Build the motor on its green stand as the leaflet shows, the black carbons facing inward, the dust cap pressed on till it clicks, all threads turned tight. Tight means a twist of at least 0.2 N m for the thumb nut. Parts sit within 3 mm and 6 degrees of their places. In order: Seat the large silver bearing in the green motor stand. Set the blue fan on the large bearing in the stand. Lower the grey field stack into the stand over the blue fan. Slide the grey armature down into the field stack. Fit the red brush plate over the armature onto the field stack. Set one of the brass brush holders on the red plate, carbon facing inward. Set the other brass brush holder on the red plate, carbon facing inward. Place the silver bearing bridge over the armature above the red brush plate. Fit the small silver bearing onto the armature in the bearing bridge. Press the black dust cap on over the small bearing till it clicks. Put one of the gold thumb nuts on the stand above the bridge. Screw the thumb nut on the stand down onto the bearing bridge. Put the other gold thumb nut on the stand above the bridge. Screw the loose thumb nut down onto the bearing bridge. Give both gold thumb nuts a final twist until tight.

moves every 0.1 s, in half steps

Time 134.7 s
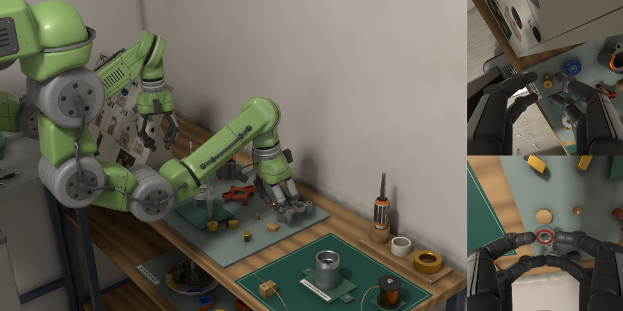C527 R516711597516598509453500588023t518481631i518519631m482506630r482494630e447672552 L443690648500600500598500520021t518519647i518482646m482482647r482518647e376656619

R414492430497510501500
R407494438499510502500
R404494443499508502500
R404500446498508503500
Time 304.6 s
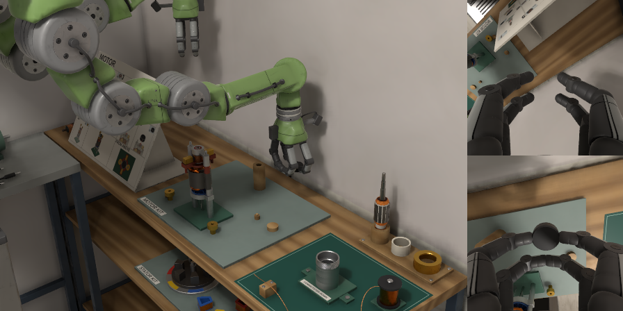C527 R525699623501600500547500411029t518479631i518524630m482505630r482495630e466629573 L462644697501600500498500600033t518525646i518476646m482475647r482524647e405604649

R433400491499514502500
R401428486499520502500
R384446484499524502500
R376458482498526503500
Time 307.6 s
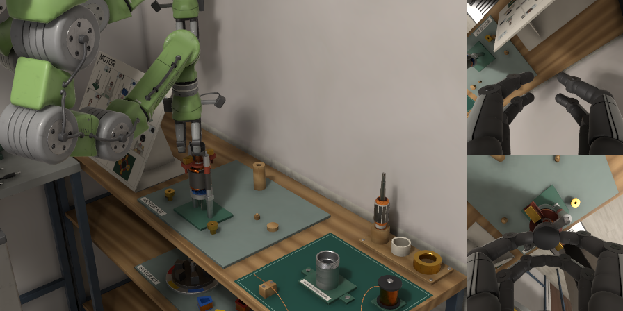C527 R465681616500600500503500400028t519480631i518524631m482505630r482496631e429637550 L462644697501600500498500600033t518525646i518476646m482475647r482524647e405604649

R498514496
R498520496
R498526496
R498532496t500530476i500457465
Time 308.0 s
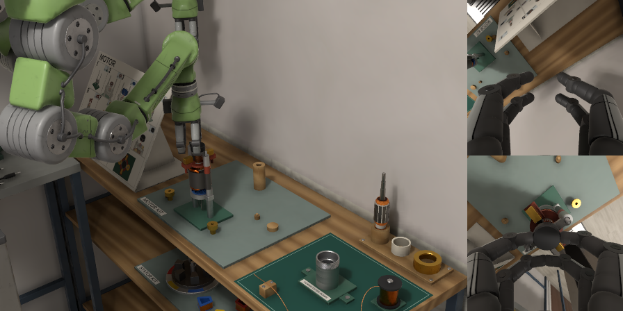C527 R465681616501600501503501400028t519481630i518525630m482505630r482496631e429638550 L462644697501600500498500600033t518525646i518476646m482475647r482524647e405604649

R499536495
R499536495
hold
R498524492
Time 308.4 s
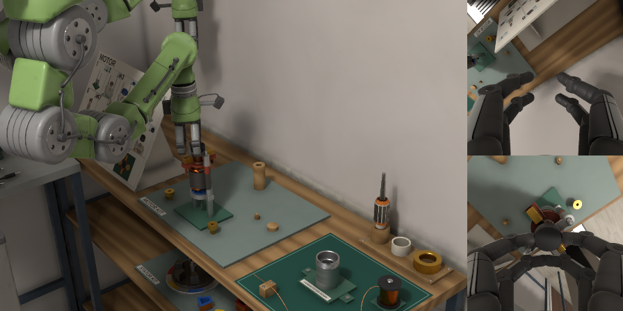C527 R466682617503600501503501400029t518482629i518527628m482505630r482496631e429639550 L462644697501600500498500600033t518525646i518476646m482475647r482524647e405604650

R498514492t500529479i500456468
R498504492
R498496492
R500496493
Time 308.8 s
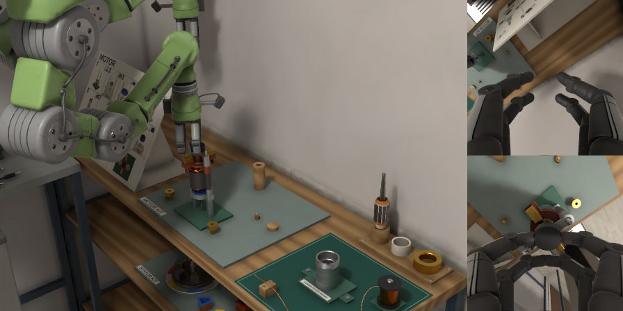C527 R465681616501600500503500400028t519481630i518526630m482505630r482496631e429638550 L462645697501600500498500600033t518525646i518476646m482475647r482524647e405604649

R499496495t499529476i500457465
hold
R498498496
hold
hold
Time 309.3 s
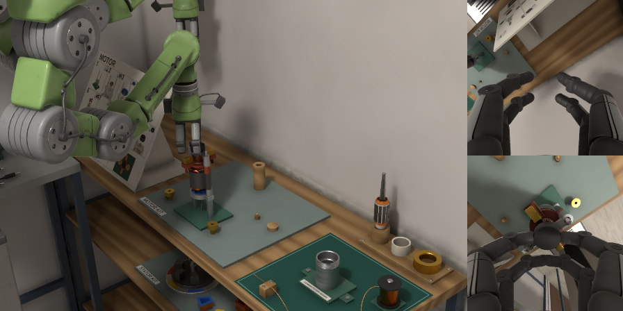C527 R465681616500600500503500400028t519481631i518525630m482505630r482496631e429637550 L462644697501600500498500600033t518525646i518476646m482475647r482524647e405604649

Rt499517489i500473486m500476482r500524481
Rt500500499i500499500m500499500r500501500
Rt500499500i500500501m500500501r500500501
Rt501499500i500502500m500501500r500499500
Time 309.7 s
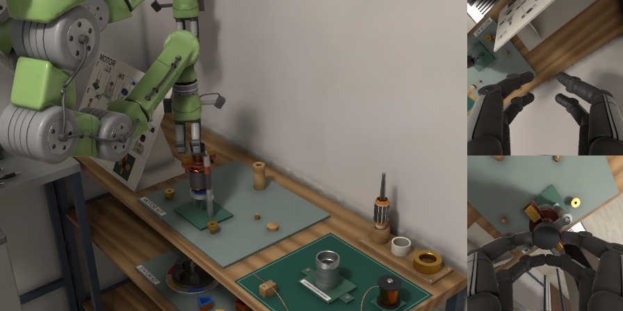C527 R465681616500600500503500400032t519478631i518526631m482507632r482494632e429637550 L462644697501600500498500600033t518525646i518476646m482475647r482524647e405604649

Rt500499499i500502500m500501499r500499499
Rt500499499i500502500m500502499r500499499
Rt500495499i500508502m500511499r500489499
Rt500490500i500512509m500520499r500480499
Rt500491500i500512510m500520500r500479499
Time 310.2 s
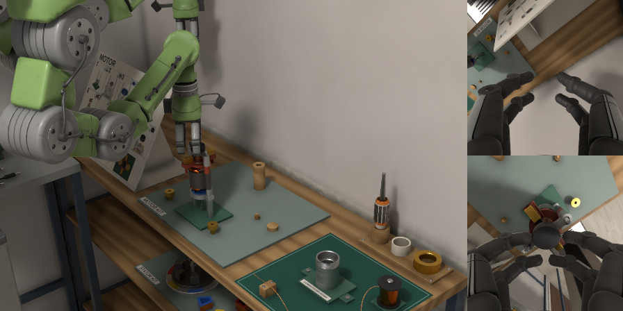C527 R465681616500600500503500400044t519473630i518533634m482516631r482485631e429637550 L462644697501600500498500600033t518525646i518476646m482475647r482524647e405604649

Rt500497500i500506506
Ri500499499r500493500
Ri500496496
R498488499t500501500i500496494
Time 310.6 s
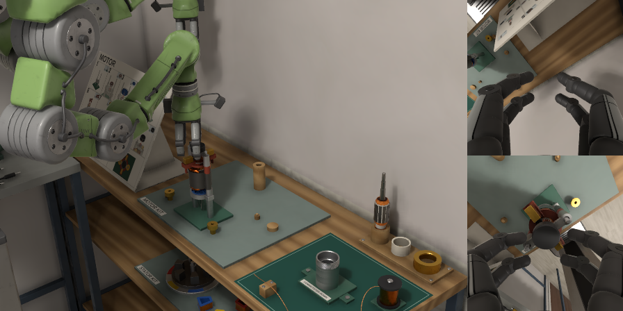C527 R465681616500600500503500400052t519470630i518537638m482529631r482471631e429637550 L462644697501600500498500600033t518525646i518476646m482475647r482524647e405604649

R498470499i500496494
R491458507500512500500t500505500i500496494m500496500r500504500
R482458519500532504500i500495496
R469480533500552507500i500495498
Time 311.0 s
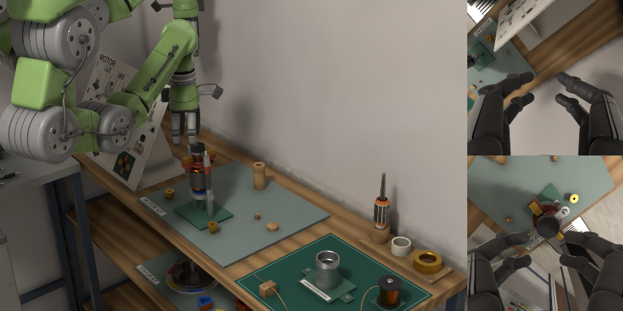C527 R464674618499600500493500400042t519473630i518532631m482527631r482473631e430634552 L462644697501600500498500600033t518525646i518476646m482475647r482524647e405604649

R463514543502566508500i500496499e504514525
R457544549504572509500i500495500
R457554549506572510500i500497499m500496499r500503499
R455556548507574509500t500505498i500490497m500489496r500511496
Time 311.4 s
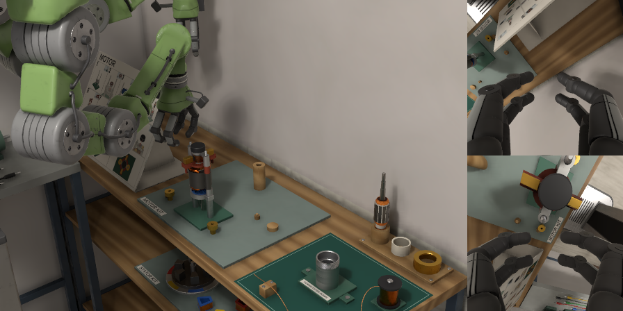C527 R455681628493600504446500416036t519475630i518527630m482525631r482475630e430640557 L462644697501600500498500600033t518525646i518476646m482475647r482524647e405604649

R456560546508574507500t499500500i500498499m500498499r500502499
R458572543509568505500t500499501i500500501m500503501r500497501
R465590535509556505500
R477602523508538502500
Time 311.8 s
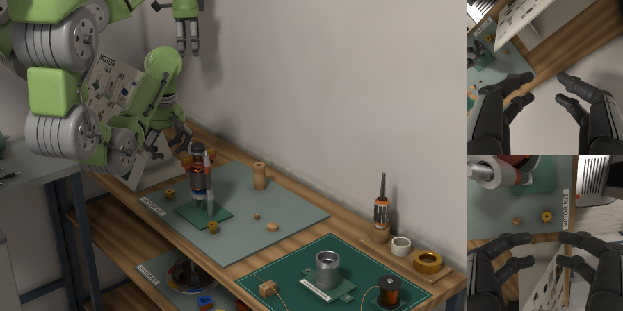C527 R448693637493599510416500446032t518476630i518524630m482522630r482477630e428652559 L462644697501600500498500600033t518525646i518476646m482475647r482524647e405604649

R489602510506520501500
R496590500
R500568496
R500542496
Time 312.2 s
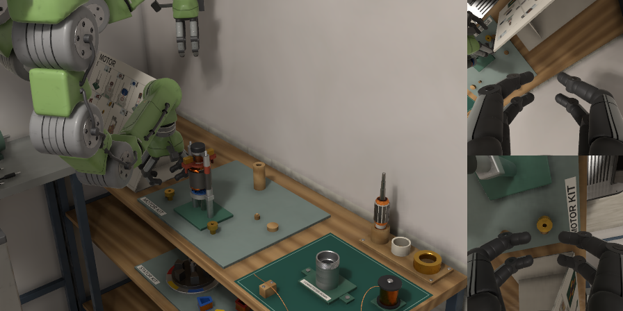C527 R446714639493599514409500458034t519475631i518525630m482525631r482475630e427657557 L462644697501600500498500600033t518525646i518476646m482475647r482524647e405604649

R499518497
hold
hold
hold
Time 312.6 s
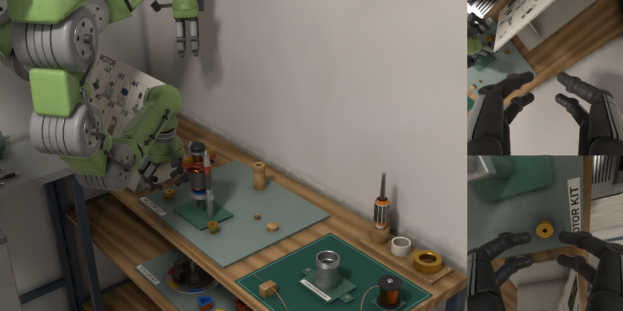C527 R446717639493599514409500458034t519475631i518525630m482525631r482475630e427658556 L462644697501600500498500600033t518525646i518476646m482475647r482524647e405604649

hold
R501498498
R503498499
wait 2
R499500497
hold
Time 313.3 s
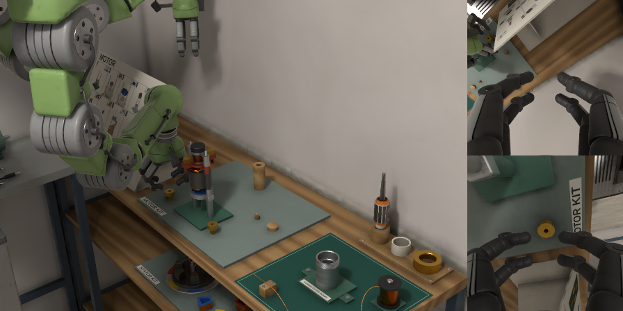C527 R446717639493599514409500457034t519475631i518525630m482525631r482475630e427658556 L462644697501600500498500600033t518525646i518476646m482475647r482524647e405604649

R499502497
R497512498
R496522500
R496526500
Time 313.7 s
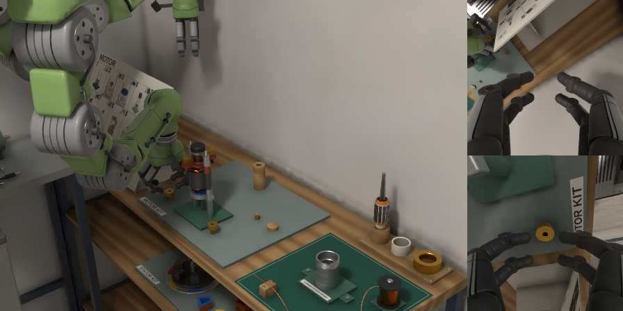C527 R446720639493599514410500457034t519475631i518525630m482525631r482475630e427658556 L462644697501600500498500600033t518525646i518476646m482475647r482524647e405604649

R498522499
R499512497
hold
hold
Rt500504500i500497500m500497500r500503500
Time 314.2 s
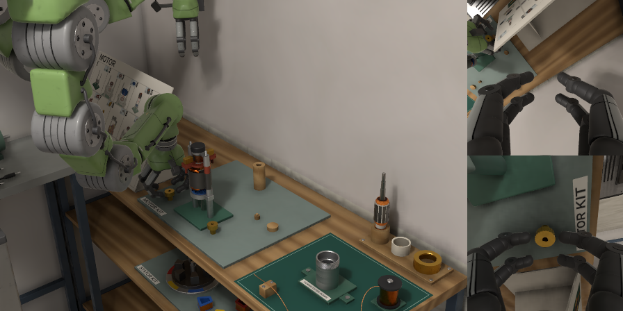C527 R446723639493599514410500457034t519475631i518525630m482525631r482475630e427659556 L462644697501600500498500600033t518525646i518476646m482475647r482524647e405604649

Rt500506500i500495500m500495500r500505500
Rm500495500
Rt500503500i500495500m500495500r500505500
Rt500502500i500495500m500495500r500505500
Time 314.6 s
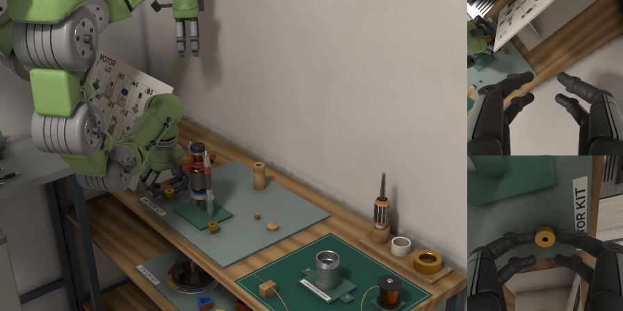C527 R446723639493599514410500457023t519481631i518520630m482520631r482480630e427659556 L462644697501600500498500600033t518525646i518476646m482475647r482524647e405604649

Ri500495500m500495500r500505500
Rt500503499i500498500m500495500r500505500
Rt500498499i500501500m500495500r500505500
Rm500495500r500505500
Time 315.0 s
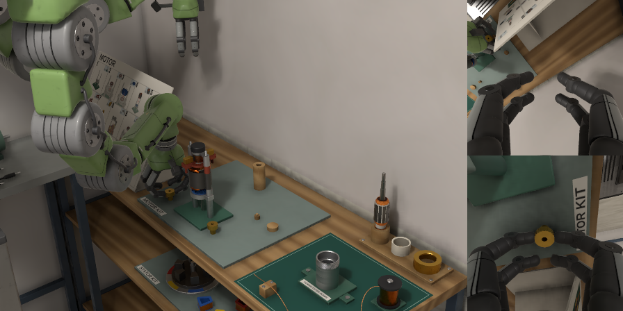C527 R446722639493599514410500457021t519481631i518518631m482514631r482486630e427659556 L462644697501600500498500600033t518525646i518476646m482475647r482524647e405604649

Rm500495500r500505500
Rm500495500r500505500
Rm500495500r500505500
Rm500495500r500505500
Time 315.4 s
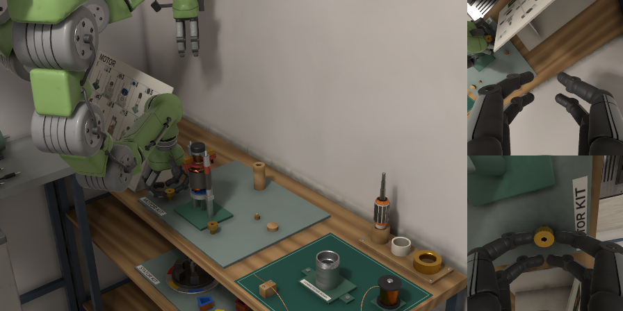C527 R446723639493599514410500457024t519479630i518519631m482508631r482491631e427659556 L462644697501600500498500600033t518525646i518476646m482475647r482524647e405604649

Rm500496500r500505500
Rt500506499i500494498m500496497r500504498
Rt500505500i500497499m500497499r500503499
Ri500495500
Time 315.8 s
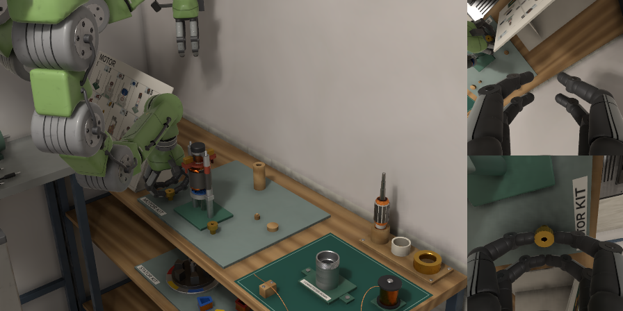C527 R446723639493599514410500457020t519482630i518518631m482506631r482494631e427659556 L462644697501600500498500600033t518525646i518476646m482475647r482524647e405604649

Rt500504499i500496498m500495497r500505497
Rt500506497i500490495m500490494r500510494
Rt500509495i500487492m500487491r500513491
Ri500487493
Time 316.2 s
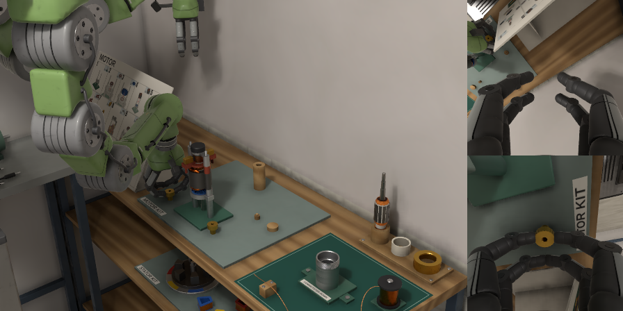C527 R446723639493599514410500457018t519483630i518517630m482506630r482494630e427659556 L462644697501600500498500600033t518525646i518476646m482475647r482524647e405604649

Rt500510496i500487494m500486492r500514492
hold
hold
R499480497
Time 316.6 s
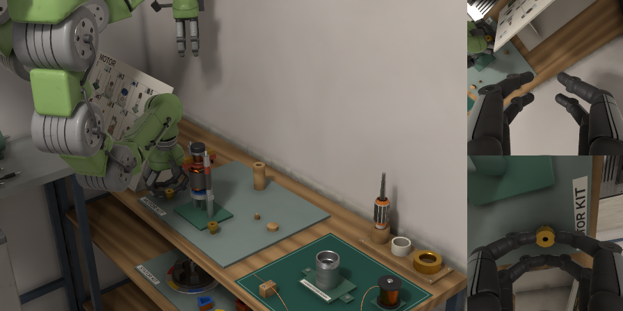C527 R446722639493599514409500457017t519484631i518518631m482506631r482494631e427659556 L462644697501600500498500600033t518525646i518476646m482475647r482524647e405604649

R499458497
R500430500
R498410499
R498392499
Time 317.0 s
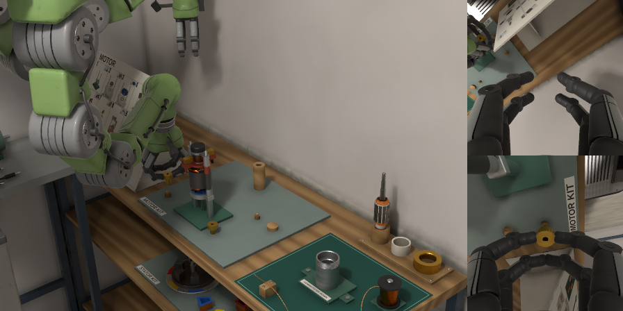C527 R445707639494599515409500458017t519484631i518518631m482506631r482494631e427657557 L462644697501600500498500600033t518525646i518476646m482475647r482524647e405604649

R499386497498498499500
R508384491498484499500
R516390481497468501500 L499498495t500503500i500496500m500497500r500504500
R527406470499450502500 L497502477501496494500t500509500i500491500m500491500r500509500
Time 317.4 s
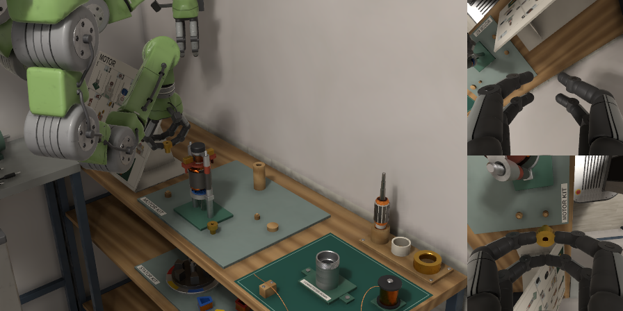C527 R448684637492599513417500444017t519484631i518518631m482506631r482494631e429649559 L462644696501600500498500600036t518526646i518474646m482474647r482526647e405604649

R535424460499434502500 L497506454503492488500t500514500i500485500m500486500r500514500
R537438454498426499500 L493512426502488480500t500517500i500483500m500483500r500517500
R538446453498424499500 L491516402503484476500t500518500i500481500m500481500r500519500
R538454453498426499500 L489520386502482473500t500516500i500483500m500483500r500517500
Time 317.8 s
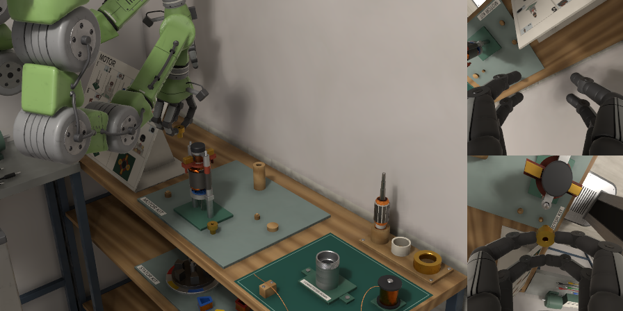C527 R456672628486599507456500410017t519484631i518518631m482506631r482494631e432637558 L461647681516599503488499599076t518547646i518455647m482455647r482545647e396616639

R535466456500430500500e511428490 L490520380504480470500
R525496470500448500500e507462492 L490522380504480470500e459550455
R514522485500472500500 L491524378504480470500
R506524494498490499500 L491528378508480467500
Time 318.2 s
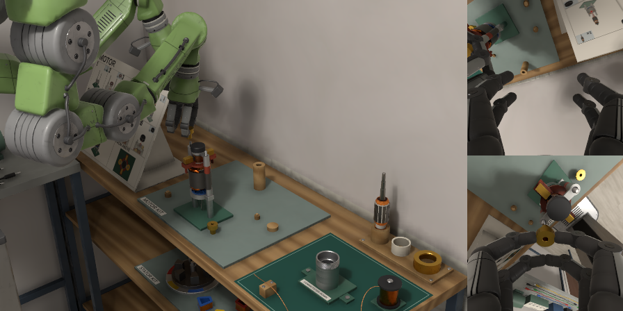C527 R460672622484599502485500401017t519484631i518518631m482506631r482494631e433630556 L460652656536593511473499596091t518554646i518446646m482447647r482553647e381632623

L489526377508480467500
L489524377508480470500
L491530367507482472500i500485499
L491538350509486473500i500469499m500484498
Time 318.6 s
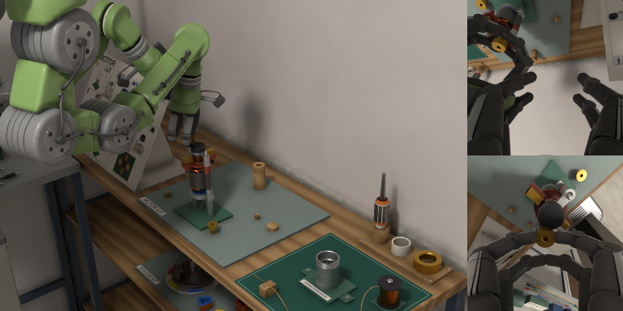C527 R460677618481598506484503401017t519484631i518517630m482506632r482495631e431634552 L458655636553581525456500590056t518554646i518481645m482481647r482553647e364646613

R502494501499500497500 L501496510500502504500t500490500i500467500m500478498r500490500
L506484557495512516500i500457500m500461499
R514466531 Li500462498m500467497r500492500
Li500473497m500494499
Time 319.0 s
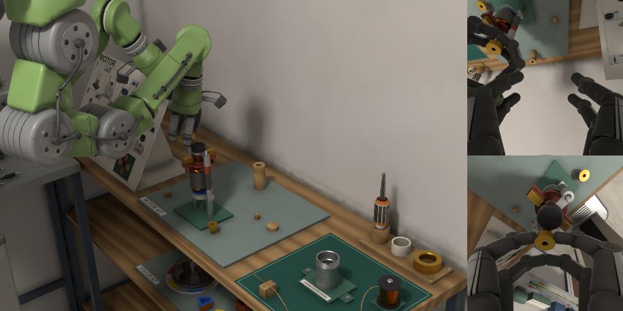C527 R462675619483598511483508402017t519484631i518517629m482506632r482495631e431635550 L458653641551583522459501591068t518544646i518461646m482453646r482545647e365645614

Li500472497m500500501
L499502495m500501501
L495502501503500502500i500472497m500501500
L488502512i500471497m500501500
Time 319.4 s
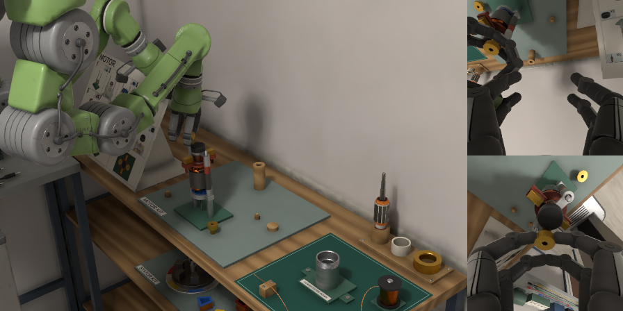C527 R461675619483598509483506402017t519484631i518517630m482506632r482495631e432634551 L457653642550583523459499591071t518544646i518457646m482455647r482544647e365645614

L480500525502500501500m500501500
L474498536m500501500
L473496538i500485497m500501500
L477496531i500499500
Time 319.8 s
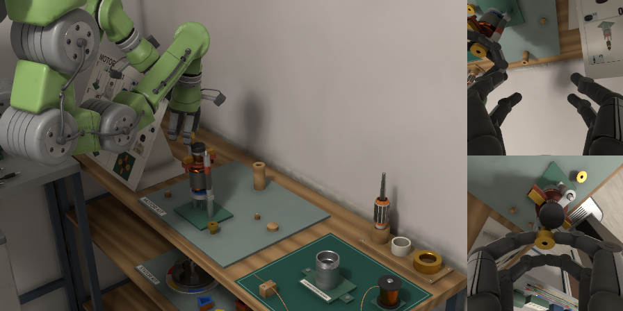C527 R461675620484598507484504401017t519484631i518517630m482506632r482495631e432634552 L452652649550583523460499591095t518544646i518433643m482456647r482544647e362645613

L486496515i500517503
Li500522503
L500498500i500519502
hold
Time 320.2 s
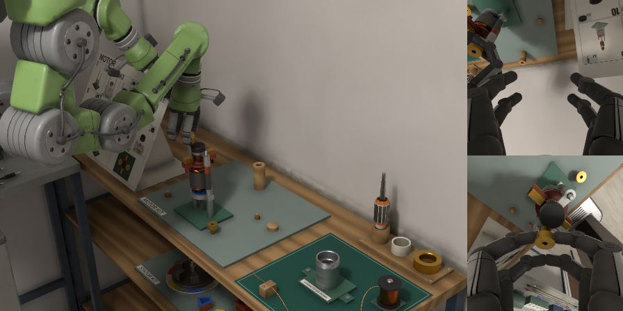C527 R461675620484599507484504401017t519484631i518517630m482506632r482495631e432633552 L451652650550583523459499591074t518544646i518454646m482456647r482544647e362645613

hold
hold
R498492499496500500500 L487502490t500507500i500494500m500494500r500507500
R497486501493500503500 L473506479501502498500t500510500i500490500m500490500r500510500
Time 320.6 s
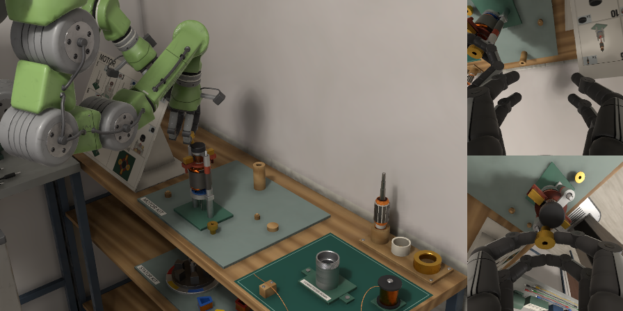C527 R461674620484599505484502401017t519484631i518517630m482506632r482495631e432633553 L450652649550583523459499591078t518547646i518453647m482453647r482547647e361645613

R499486506496500514500 L456520469502504497500m500491500
R500490512501500522500 L440530460504508493500
R501494514504500525500 L426544452502510492500
R501498514505500526500 L421552446502510492500
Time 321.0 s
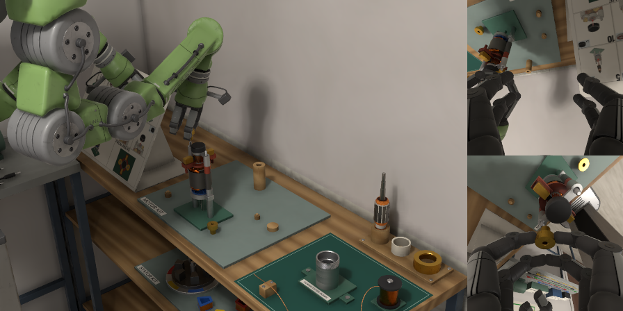C527 R461673622469595505484500401017t519484631i518517630m482506632r482495631e436629557 L437659641555580522465499594091t518554646i518446647m482446647r482554647e344648607

R501500510504500516500 L421564441502508492500
R501500503501500505500 L431576440502510492500
L455590438503512490500
L486598441504512489500
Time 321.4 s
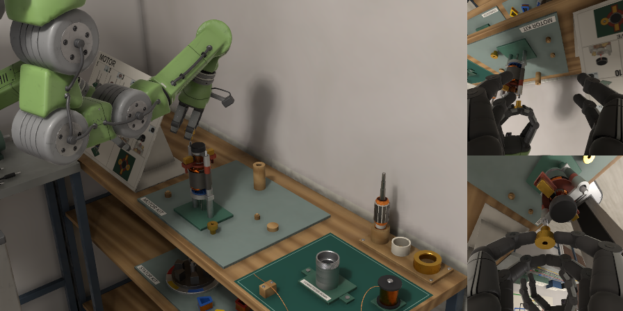C527 R461673623464593506484500401017t519484631i518517630m482506632r482495631e439629559 L426676628562576520471498596091t518554646i518446647m482446647r482554647e315645605

L527596446502512489500
L560590454502512489500
L581582462501510491500
L590576465502510492500
